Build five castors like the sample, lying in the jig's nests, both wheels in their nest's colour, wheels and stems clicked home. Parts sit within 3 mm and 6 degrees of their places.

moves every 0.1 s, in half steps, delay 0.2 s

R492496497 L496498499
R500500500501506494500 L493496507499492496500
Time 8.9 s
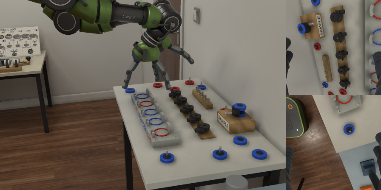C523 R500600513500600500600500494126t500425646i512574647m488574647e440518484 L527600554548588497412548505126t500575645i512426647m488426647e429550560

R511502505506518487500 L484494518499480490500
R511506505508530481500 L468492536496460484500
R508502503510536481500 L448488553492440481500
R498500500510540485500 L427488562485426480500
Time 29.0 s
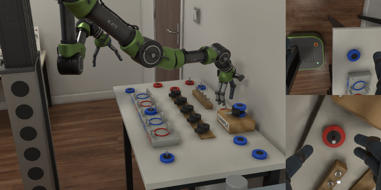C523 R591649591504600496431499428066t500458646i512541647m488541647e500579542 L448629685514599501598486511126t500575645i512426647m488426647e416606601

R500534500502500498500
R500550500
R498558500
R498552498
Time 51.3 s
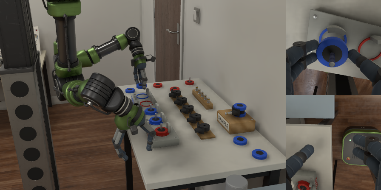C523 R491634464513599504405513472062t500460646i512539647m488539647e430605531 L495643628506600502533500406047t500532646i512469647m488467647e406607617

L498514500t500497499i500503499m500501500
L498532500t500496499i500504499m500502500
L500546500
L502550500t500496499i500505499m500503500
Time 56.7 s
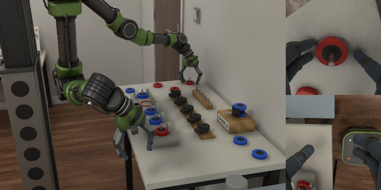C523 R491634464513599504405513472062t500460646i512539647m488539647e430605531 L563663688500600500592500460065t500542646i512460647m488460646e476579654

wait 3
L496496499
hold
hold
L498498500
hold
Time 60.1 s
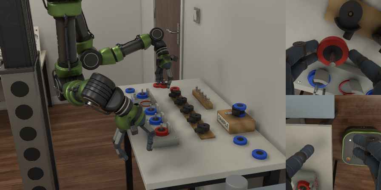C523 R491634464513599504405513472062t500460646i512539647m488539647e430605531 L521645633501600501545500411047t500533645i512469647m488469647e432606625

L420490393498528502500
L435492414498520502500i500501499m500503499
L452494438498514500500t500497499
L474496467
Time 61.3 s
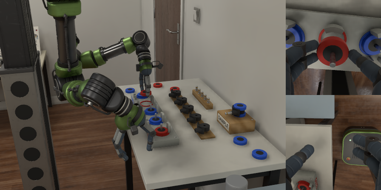C523 R491634464513599504405513472062t500460646i512539647m488539647e430605531 L500642605500600500520500402047t500532645i512469646m488469646e412607620

hold
hold
Lt500497500
L498502500
L498518500501500504500i500502500
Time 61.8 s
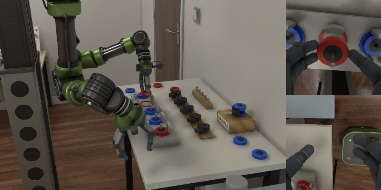C523 R491634464513599504405513472062t500460646i512539647m488539647e430605531 L500643605500600500520500402047t500532645i512469646m488469647e412607620

L498534500501500506500i500502501
L500546500
L502548500
L500542500
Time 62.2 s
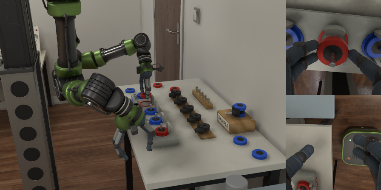C523 R491634464513599504405513472062t500460646i512539647m488539647e430605531 L500647605498600500520500402047t500532646i512469647m488469647e413608620

L498532500
L498518500500500500500i500502499m500504499
hold
hold
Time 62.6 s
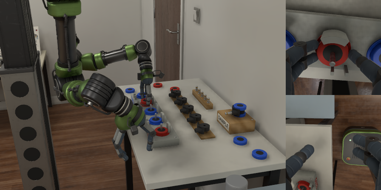C523 R491634464513599504405513472062t500460646i512539647m488539647e430605531 L500654605498600500520500402046t500532646i512469647m488469647e412607620

hold
L498498500t500503500i500497500m500498500
L498496500t500504500i500496500m500497500
L498494500t500504500i500495500m500497500
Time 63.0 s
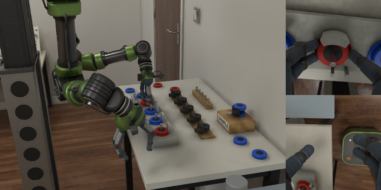C523 R491634464513599504405513472062t500460646i512539647m488539647e430605531 L500654605497600500520501402046t500532646i512469647m488469647e412607620

L498490500i500497500m500497500
L498474500
L504452498m500498500
L525430493500502500500
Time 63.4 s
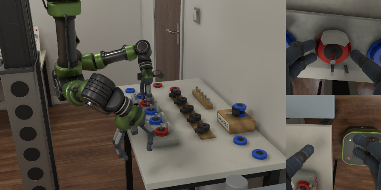C523 R491634464513599504405513472062t500460646i512539647m488539647e430605531 L500653605497600500520501402054t500536646i512465647m488466646e413607620

L552420483500506500500
L591430472500510498500
L622450464500512498500
L642472460500512498500
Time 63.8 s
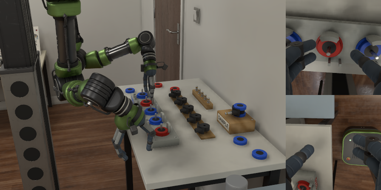C523 R491634464513599504405514472062t500460646i512539647m488539647e430605531 L506641603498600500518501402055t500536646i512465647m488465646e419608620

L648488457500514498500
L644504457500512498500
L632518461500512498500
L597534471499508496500
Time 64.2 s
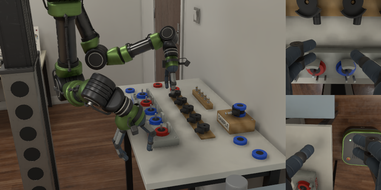C523 R491634464513599504405513472062t500460646i512539647m488539647e430605531 L532637596498600500510501400055t500536646i512465647m488465646e444604619

L558540482
L523532493499502496500
hold
hold
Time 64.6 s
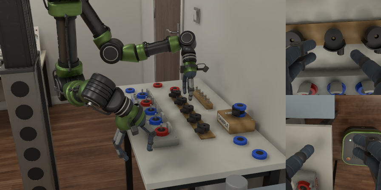C523 R491634464513599504405513472062t500460646i512539647m488539647e430605531 L548643590499600500505501400055t500536646i512465647m488465646e462596616

hold
hold
L500516502500498500500
L500534502
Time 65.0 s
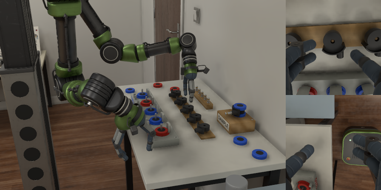C523 R491634464513599504405514472062t500460646i512539647m488539647e430605531 L549644590500600500505500400055t500536646i512465647m488465646e462596616

L498552502
L496560502
L496554501
L498542500
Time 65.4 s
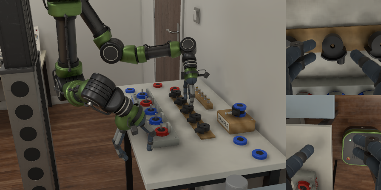C523 R491634464513599504405513472062t500460646i512539647m488539647e430605531 L549650590500600500506500400055t500536646i512465647m488465646e462596616

L498524500
hold
hold
hold
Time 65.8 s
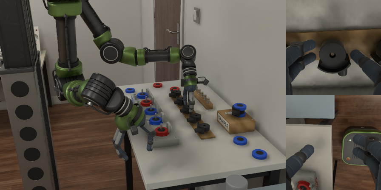C523 R491634464513599504405513472062t500460646i512539647m488539647e430605531 L549658590500600500506500400055t500536646i512465647m488465646e462596616

hold
Lt500491500i500509500m500508500
Lt500496499i500503499m500503499
Lt500483496i500513498m500513498
Lt500495500i500505500m500505500
Lt500497501
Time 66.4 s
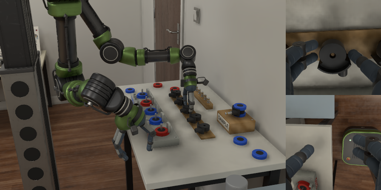C523 R491634464513599504405513472062t500460646i512539647m488539647e430605531 L549658590500600500506500400046t500532646i512469647m488469646e462596616

Lt500497500i500503500m500502500
Lt500482493i500514496m500513496
Lt500470486i500523492m500522492
L498486500t500474489i500520493m500519494
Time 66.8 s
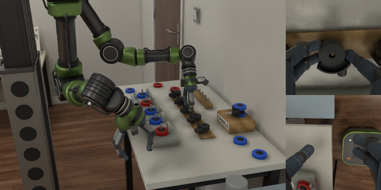C523 R491634464513599504405513472062t500460646i512539647m488539647e430605531 L549658590500600500506500400036t500526645i512474647m488473646e462596616

L498464502t500477491m500518495
L492442497t500480493i500518495m500517496
L480426486t500481493i500517495m500516496
L455426463t500482494i500516495m500515496
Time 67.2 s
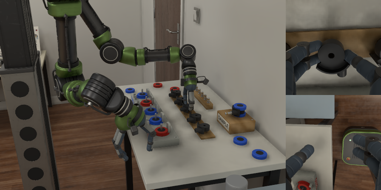C523 R491634464513599504405513472062t500460646i512539647m488539647e430605531 L549656590500600500506500400031t500523644i512475646m488475645e462596616

L423436437t500484495m500514496
L396454414t500485496i500515496m500513497
L381470404498500500500i500514496m500512497
L378484401t500485495i500513496
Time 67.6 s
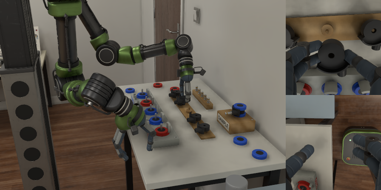C523 R491634464513599504405513472062t500460646i512539647m488539647e430605531 L542643585500600500506500400032t500524644i512475646m488475646e456599615

L381492402t500486495m500511497
L394498415t500487496i500512497m500510497
L419502436i500511497
L449502460t500488497m500509498
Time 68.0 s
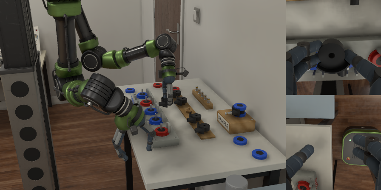C523 R491634464513599504405513472062t500460646i512539647m488539647e430605531 L524639569501600500506500400032t500524644i512475646m488475646e441604612

L475500481
L489500493
hold
Lt500489497i500510497m500508498
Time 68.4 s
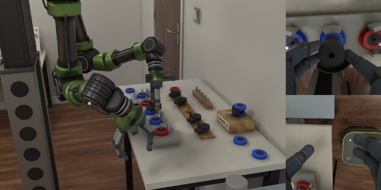C523 R491634464513599504405513472062t500460646i512539647m488539647e430605531 L510639558500600500506500400032t500524644i512475646m488475646e434606612

hold
L498506502502500502500t500490497i500509497m500507498
L498518500504500503500
L498526500505500505500
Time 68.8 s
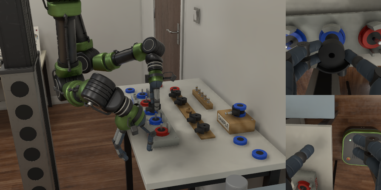C523 R491634464513599504405513472062t500460646i512539647m488539647e430605531 L510640558500600500506500400033t500524645i512475646m488475646e434606612

L498528500
L498528502t500489496i500511497m500509498
L496528502
L496532502t500488496
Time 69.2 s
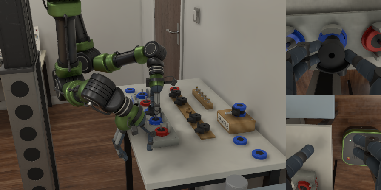C523 R491634464513599504405513472062t500460646i512539647m488539647e430605531 L510644558497600502506502400033t500524645i512475646m488475646e434606612

L498534500t500487496i500512497m500510498
L498528500t500485495i500513496m500511497
L498516500m500512497
L498504500500500498500
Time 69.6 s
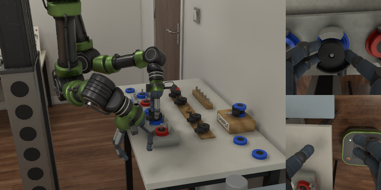C523 R491634464513599504405513472062t500460646i512539647m488539647e430605531 L509650558497600502506502400032t500524644i512475646m488475646e433606612

Lt500486496
hold
hold
Lt500493498i500507499m500506499
